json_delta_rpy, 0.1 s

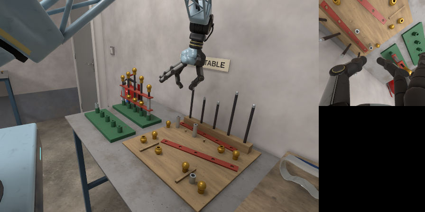R 782 359 265, -6 14 -99, -84 53 12, 27, tips 0 -27 176, 30 125 156, 0 24 178, -30 125 157. Camera 219 -256 466, 52 78 -36, 84 -54 4

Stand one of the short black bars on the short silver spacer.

{"arm": {"position": {"x": 22.0, "y": -9.1, "z": -3.6}, "rotation": {"roll": 0.2, "pitch": 0.0, "yaw": 0.5}}}
